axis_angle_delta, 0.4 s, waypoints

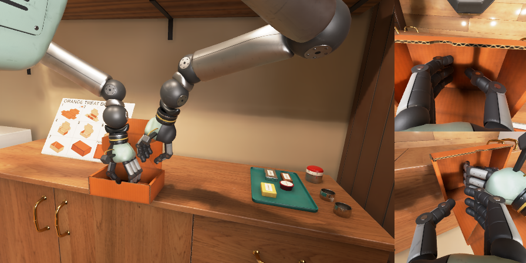R 482 -96 130, 26 37 -89, -2 92 38, 18, tips 0 -19 145, 23 17 147, 0 16 147, -23 18 146. L 475 1 21, 0 -11 -99, 4 99 -11, 22, tips 0 18 143, 23 -22 147, 0 -21 147, -23 -22 147. Base. Camera -112 -347 354, 96 17 -21, 19 -98 6

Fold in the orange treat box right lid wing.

right position: -2.7 -0.4 0.3; rotation: -0.56 0.78 0.28 9.8; gripper: 0.4; thumb: 0.0 1.0 -0.2; index: 0.0 -0.7 -0.1; middle: 0.0 -0.7 -0.1; ring: 0.0 -0.6 -0.1
left position: 0.3 1.0 3.5; rotation: 0.95 0.02 0.33 6.5; gripper: 5.9; thumb: 0.0 3.2 0.2; index: 0.0 -0.4 0.0; middle: 0.0 -0.6 0.0; ring: 0.0 -0.4 0.0
base: 0.0 0.0 0.1
